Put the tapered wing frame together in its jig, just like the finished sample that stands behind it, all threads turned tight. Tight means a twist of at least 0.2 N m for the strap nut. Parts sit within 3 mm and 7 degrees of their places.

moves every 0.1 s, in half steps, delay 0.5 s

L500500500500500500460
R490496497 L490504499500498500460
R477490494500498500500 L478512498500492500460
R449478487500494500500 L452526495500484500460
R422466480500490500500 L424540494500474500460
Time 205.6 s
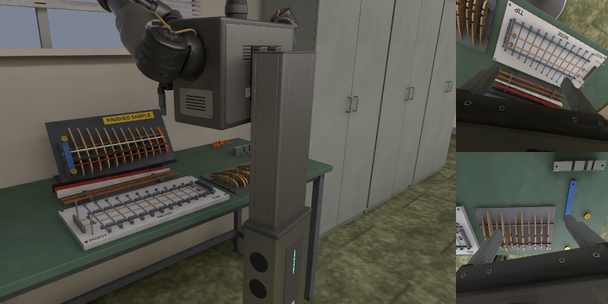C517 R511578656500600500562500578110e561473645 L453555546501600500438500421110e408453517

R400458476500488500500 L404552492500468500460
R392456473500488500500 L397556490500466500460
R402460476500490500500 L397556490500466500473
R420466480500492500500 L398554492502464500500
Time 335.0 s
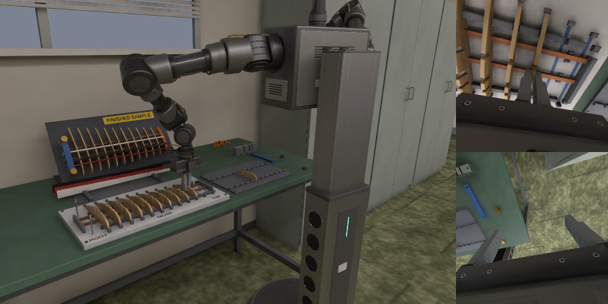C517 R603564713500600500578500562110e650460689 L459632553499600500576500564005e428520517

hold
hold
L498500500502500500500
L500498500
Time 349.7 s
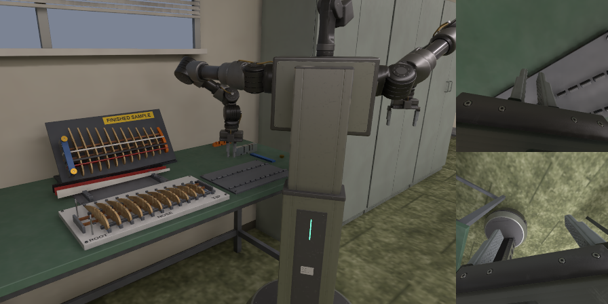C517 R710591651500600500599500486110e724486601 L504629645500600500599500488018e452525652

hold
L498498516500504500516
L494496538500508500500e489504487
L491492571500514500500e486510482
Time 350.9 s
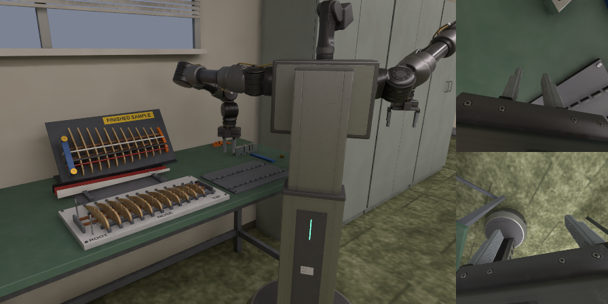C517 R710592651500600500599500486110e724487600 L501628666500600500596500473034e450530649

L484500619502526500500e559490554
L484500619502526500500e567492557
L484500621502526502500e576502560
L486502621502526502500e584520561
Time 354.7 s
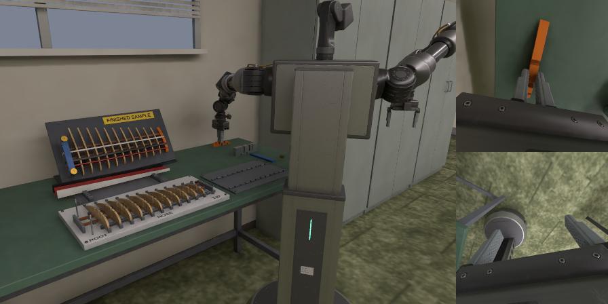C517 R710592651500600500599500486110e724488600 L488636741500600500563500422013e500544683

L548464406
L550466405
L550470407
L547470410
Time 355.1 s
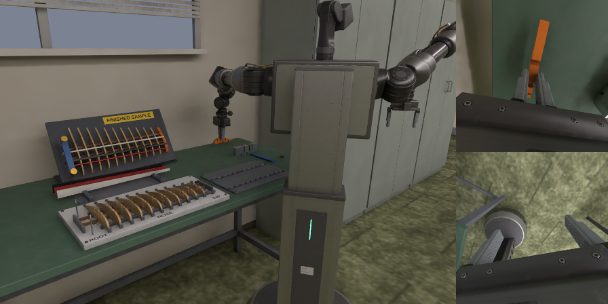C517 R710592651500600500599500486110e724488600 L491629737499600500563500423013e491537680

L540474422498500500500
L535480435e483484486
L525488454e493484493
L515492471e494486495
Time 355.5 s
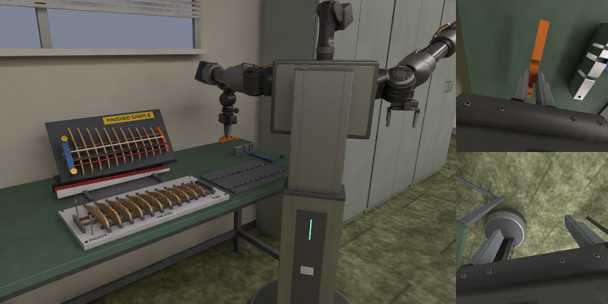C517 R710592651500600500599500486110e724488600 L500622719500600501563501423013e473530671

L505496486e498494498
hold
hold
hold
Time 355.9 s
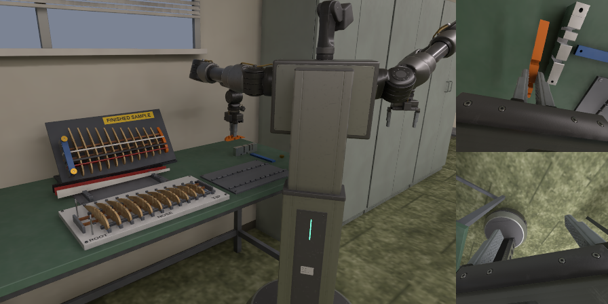C517 R710592651500600500599500486110e724488600 L508617704500600501563501422013e467527666

B500500502
B500500507
B500500515
B500500525
R498498502 B500500533
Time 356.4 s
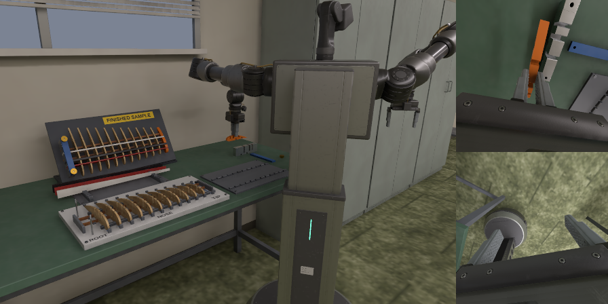C517 R710592651500600500599500486110e724488600 L509616702500600500563500423013e466525666

B500500541
R498500502 L498500498 B500500548
L498500498 B500500555
R498500500 B500500561
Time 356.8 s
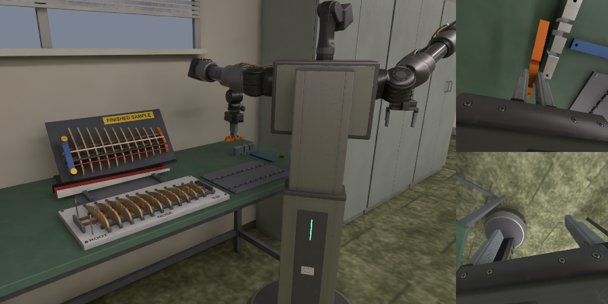C517 R708592653500600500599500488110e723488603 L507616700500600500565500424013e464525664

B500500567
L498500498 B500500572
R498498500 B500500575
B500500579
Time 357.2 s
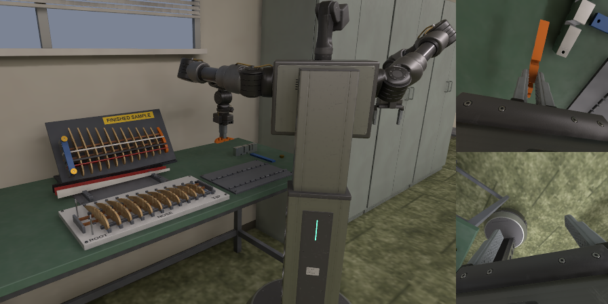C517 R696592667500600500600500500110e717488619 L490616690500600500573500432013e453525649

B500500581
R500500500 B500500584
B500500585
L498500498 B500500585
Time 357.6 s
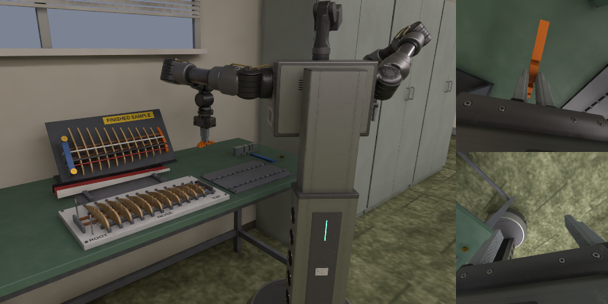C517 R673592687500600500598500519110e702488643 L467617669500600500585500447013e438525622

B500500583
B500500583
L502498500 B500500580
B500500577
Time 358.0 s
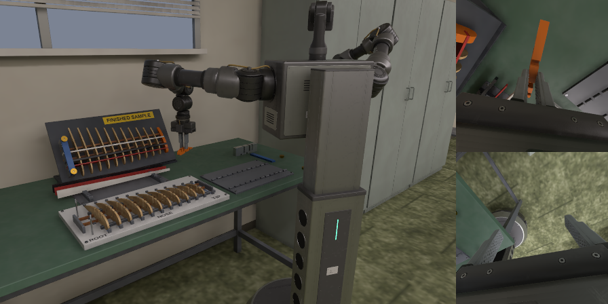C517 R640592704500600500591500542110e679488669 L443617638500600500595500469013e427525585

B500500572
B500500568
B500500562
B500500555
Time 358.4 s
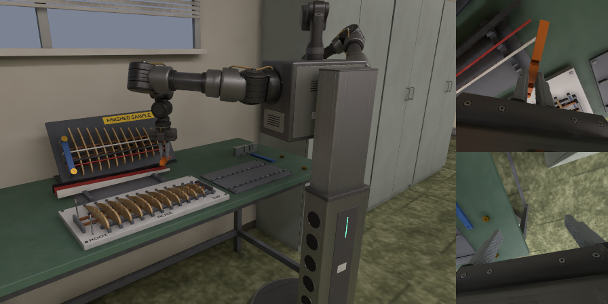C517 R602592714500600500578500563110e648488689 L428617601500600500600500493013e425525545

L502498502 B500500549
R502500500 B500500542
R504500500 L500500502 B500500533
L500500502 B500500526
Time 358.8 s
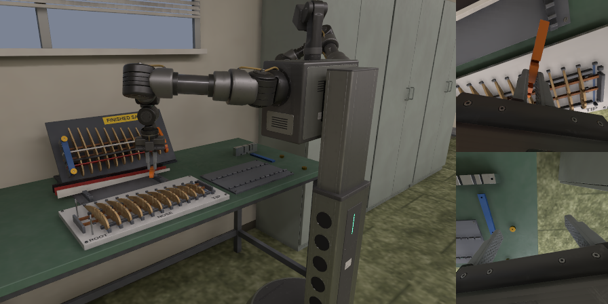C517 R567592714500600500562500578110e618488700 L422617566500600500599500515013e431525511

B500500517
R504500502 L502498504 B500500509
hold
hold
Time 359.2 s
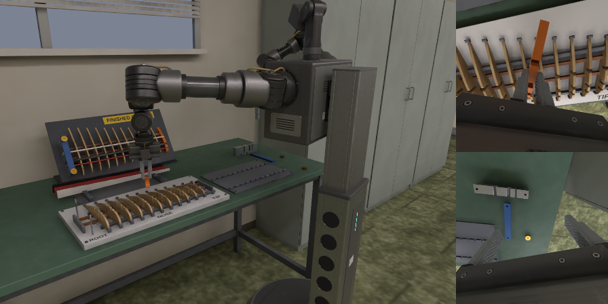C517 R545592709500600500550500587110e597488703 L423617542500600500596500530013e440525489

R500500500
hold
hold
hold
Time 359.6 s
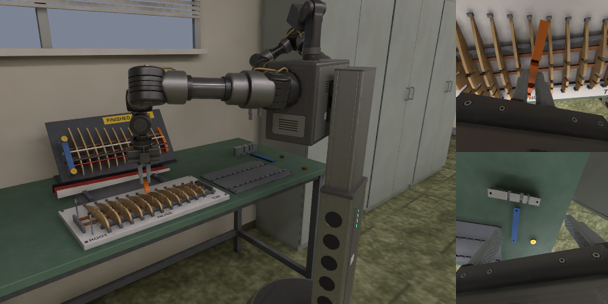C517 R537592707500600500545500589110e589488704 L424617533500600500594500535013e444525481

hold
L515500510500498500500
L532502521500494500500
L560504538500488500500
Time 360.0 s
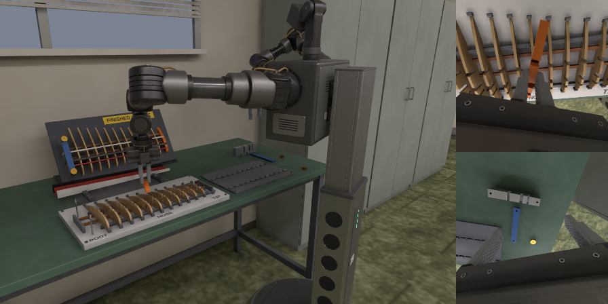C517 R537592707500600500545500589110e589488704 L424616534500600500594500535013e444525481

L581504554500484500500
L596506564500482500500
L602506567500480500500e481494566
L602506567500480500500e481482585
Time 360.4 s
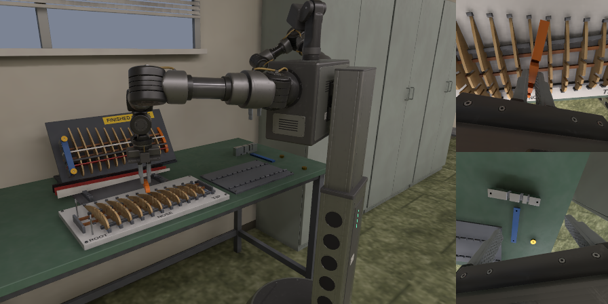C517 R537592707500600500545500589110e589488704 L425617534500600500594500535013e444525482

L604506567500480500500e482486597
L602506567500480500500e486500603
L598508562502480498500e493506606
L581518552502484498500
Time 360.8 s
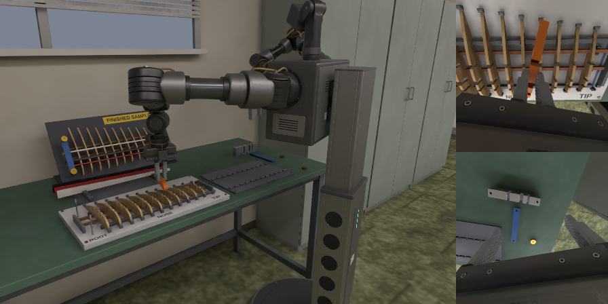C517 R537592707500600500545500589110e589488704 L440618544500600500589500545013e442526488

L562528540500488500500
L538532522500492500500
L515526510
L502516500
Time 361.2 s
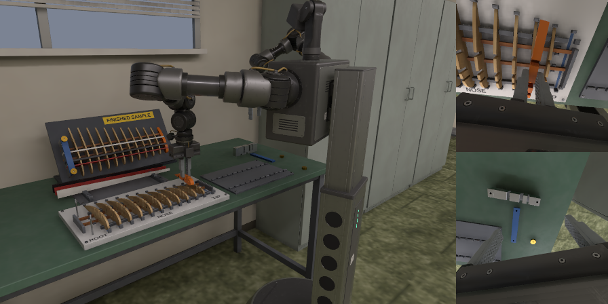C517 R537592707500600500545500589110e589488704 L460619557500600500582501557013e438525507

hold
hold
hold
hold
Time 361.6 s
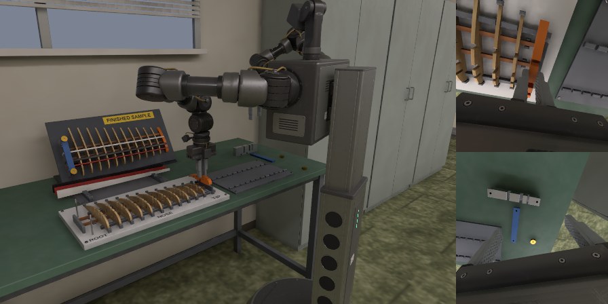C517 R537592707500600500545500589110e589488704 L474624565500600500577500564013e439529524

L502500498
L507502495
L507506495
L502510498
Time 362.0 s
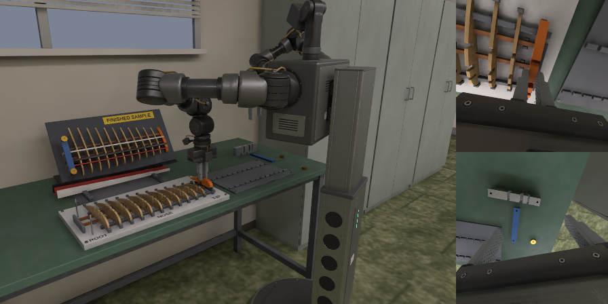C517 R537592707500600500545500589110e589488704 L474626565500600500577500564013e438531524

L500514500
L500516500
L500516500
L500516500
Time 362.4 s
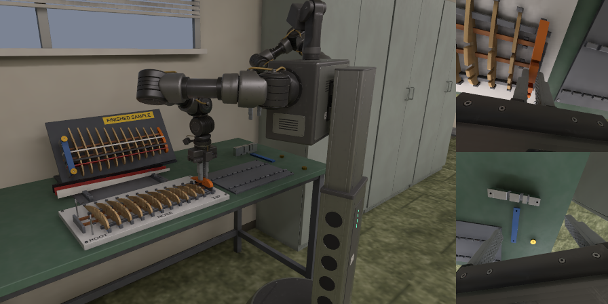C517 R537592707500600500545500589110e589488704 L474626565500600500577500564013e438531524

L502514500
L502512500
L500508500
hold
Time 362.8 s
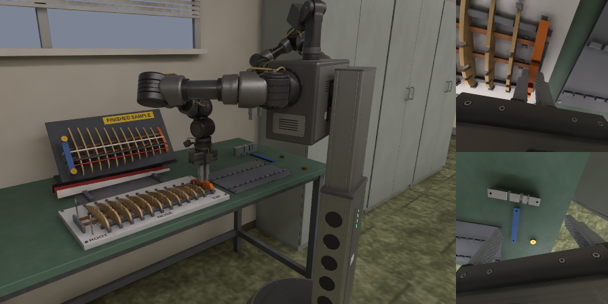C517 R537592707500600500545500589110e589488704 L475628565500600500577500564013e438533524

hold
hold
L500504500500500500511
hold
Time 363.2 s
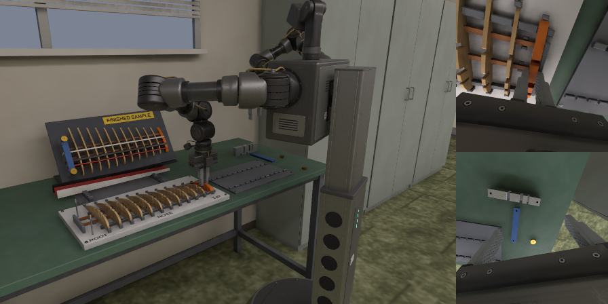C517 R537592707500600500545500589110e589488704 L475631565500600500577500564013e439536525

hold
hold
hold
L502496500
L500484500
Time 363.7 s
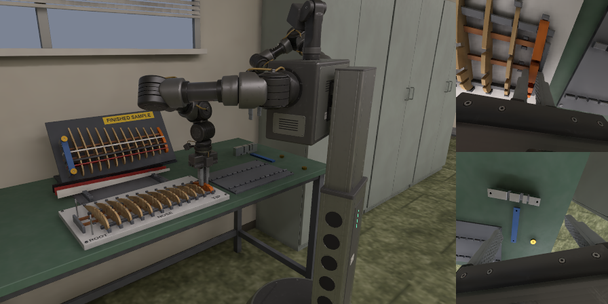C517 R537592707500600500545500589110e589488704 L475631565500600500577500564013e439536524

L500470500
L500464500
L500470500
L500478500
hold
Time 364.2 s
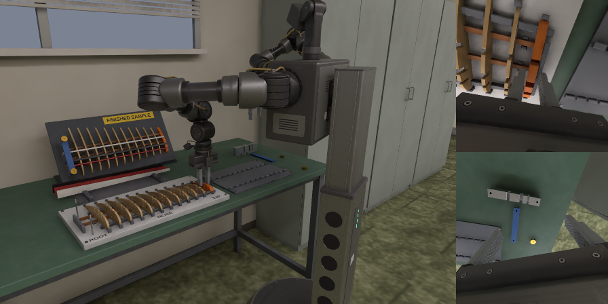C517 R537592707500600500545500589110e589488704 L475631565500600500577500564024e439536524

hold
hold
hold
B500500494
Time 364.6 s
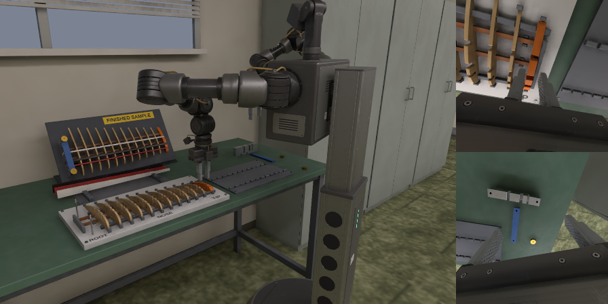C517 R537592707500600500545500589110e589488704 L475625565500600500577500564024e438531524

B500500483
B500500469
R504500502 L502498502 B500500458
R506500503 B500500447
L502498502 B500500439
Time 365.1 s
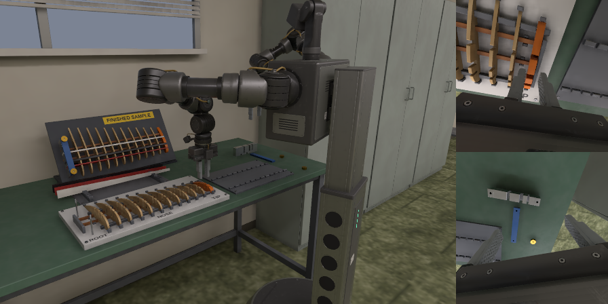C517 R537592707500600500545500589110e589488704 L475624565500600500577500564024e438530524

R504500500 B500500431
B500500426
B500500422
L502500502 B500500421
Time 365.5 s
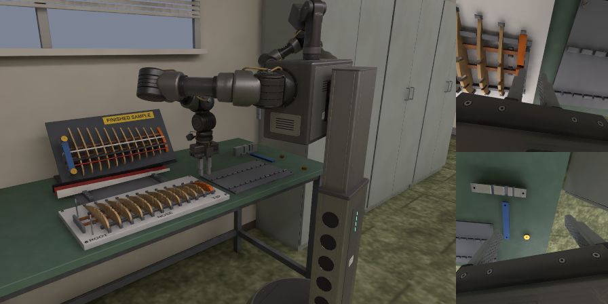C517 R552592711500600500554500584110e601488703 L476624576500600500583500556024e436530536

B500500423
B500500425
B500500430
L498500498 B500500437
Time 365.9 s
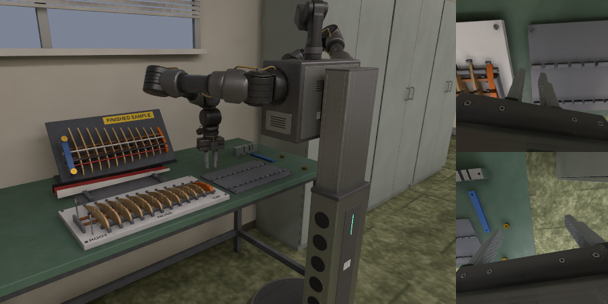C517 R585592715500600500570500571110e629488697 L482624598500600500593500538024e435530565

B500500446
R498500500 L498500498 B500500457
B500500467
R496500500 B500500480
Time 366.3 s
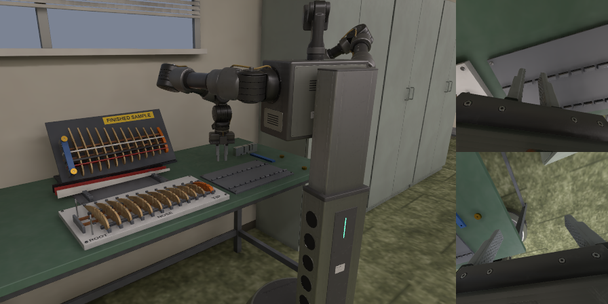C517 R620592711500600500584500554110e660488683 L494624620500600500599500516024e441530600

R496498500 L496500498
R494498501
hold
R498500500
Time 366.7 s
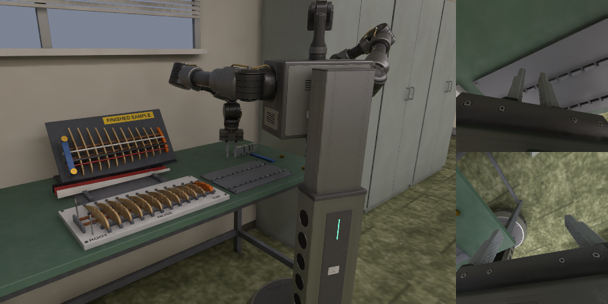C517 R643592703500600500591500541110e680488669 L504624633500600500600500501024e449530623

hold
hold
hold
hold
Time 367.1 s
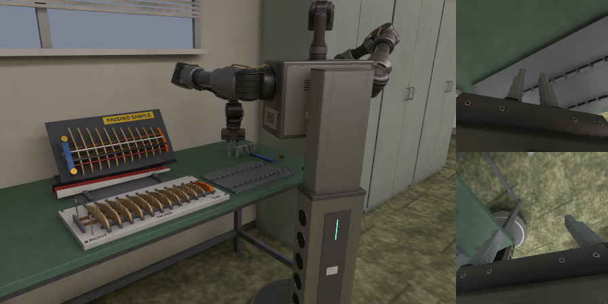C517 R645592702500600500592500538110e683488665 L505624634500600500600500499024e451530627

L501500506500494500522
L505500513500488500500
L508500523500478500500
L511500533500468500500
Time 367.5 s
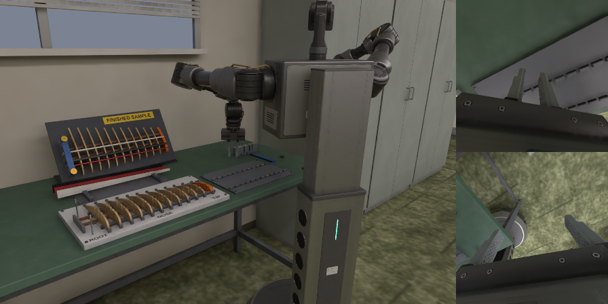C517 R645592702500600500592500538110e683488666 L505624634500600500600500499024e451530627

L512500539500462500500
L512500541500460500500
L512500541500460500500
L512500541502460500500
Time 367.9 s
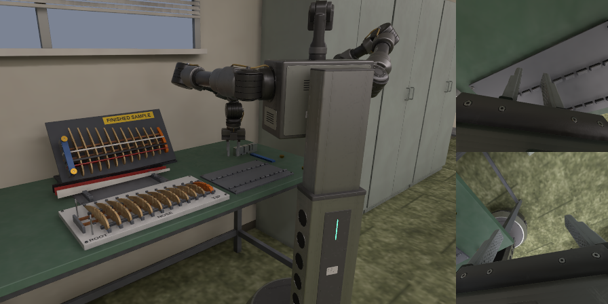C517 R645592702500600500592500538110e683488666 L506624636500600500600500504041e452530627

L514500542502460500500
L514500542500458500500
L512500539500460500500
L512500539500460500500
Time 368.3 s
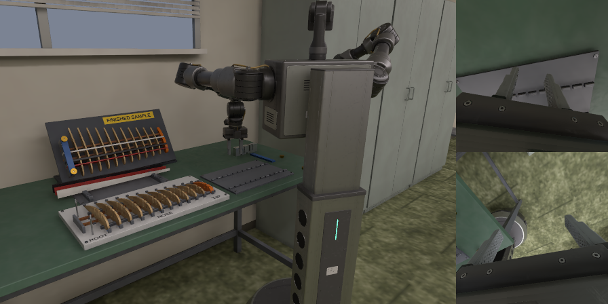C517 R645592702500600500592500538110e683488666 L508624644500600500595500530046e455530630

L514500542502460500500e524498517
L514502542500460500500e524496519
L514500542500460500500e528486519
L512500541500460500500e532482519
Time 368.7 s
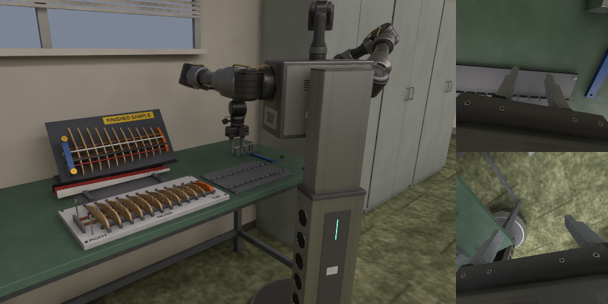C517 R645592702500600500592500538110e683488666 L511624652500600499583500556046e459530633

L512500541502460500500
L512500539502460500500
L512502539500460500500
L514500542500460500500
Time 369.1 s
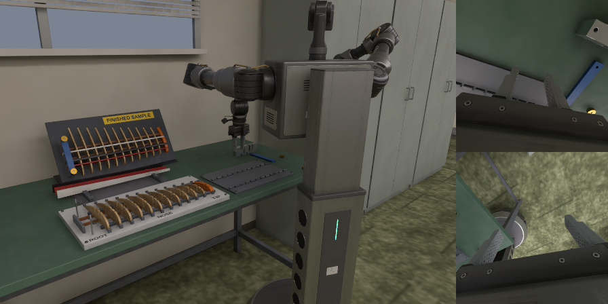C517 R645592702500600500592500538110e683488666 L513624660500600499565500576046e463530637

L512500541500460500500
L514500542502460500500
L514500542502460500500
Re498500500 L514500540500460500500e536496518
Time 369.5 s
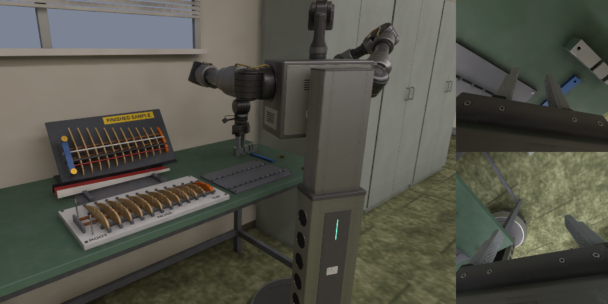C517 R645592702500600500592500538110e683487666 L516624668500600500541500591046e469529640

L512500539500460500500e536484518
L512498541502460502500
L514500542502460500500
L514502542500460500500
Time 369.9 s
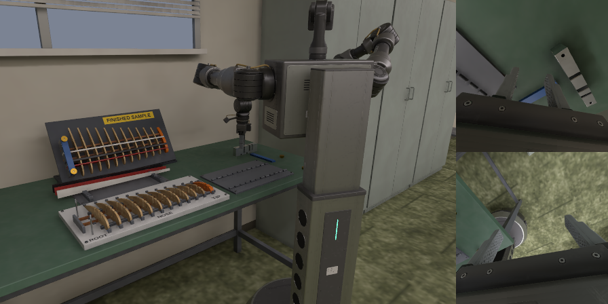C517 R645592702500600500592500538110e683487666 L519624677500600500514500599046e474531643

L512500541500460500500
L512500541500460500500
L512500539500460500500
L514500538500462500500e545500513
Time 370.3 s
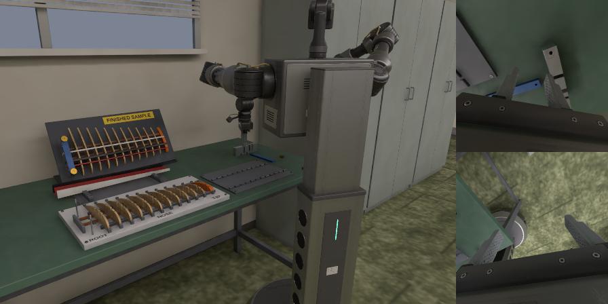C517 R645592702500600500592500538110e682487666 L521624685500600500487500599046e481529646

L512500535502466500500e541494512
L509500529502472500500
L504498521502480500500
L503500512500488500500
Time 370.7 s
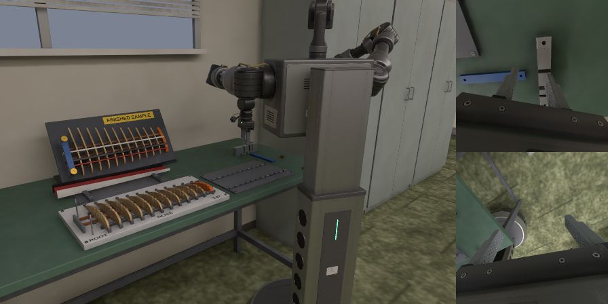C517 R645592702500600500592500538110e683487666 L524624694500600499460501592046e489532649

L499500506500494500500
hold
L500500500
hold
